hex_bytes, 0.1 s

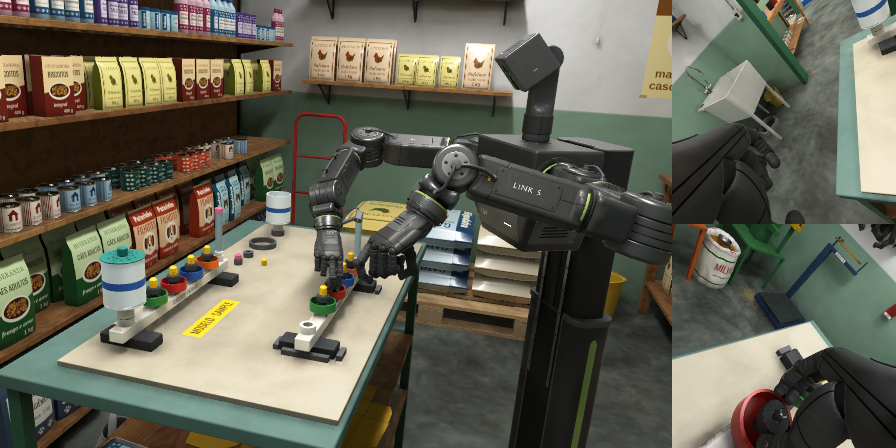R 19 494 1243, 0 100 1, 10 1 -99, 36, tips 13 15 104, 20 63 105, 5 64 105, -8 34 55, -18 33 50. L 94 334 845, 0 100 1, 91 0 41, 28, tips 13 -11 90, 13 -68 92, 5 -37 62, -9 -34 55, -18 -33 50. Base. Camera 598, 1 28 96, 100 -5 0

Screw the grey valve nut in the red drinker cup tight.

8028057FF8008008008F18008008008008008008008008008008008008008008007FA801801800800800A4F800800800800800800800800800800800800800800800800800800
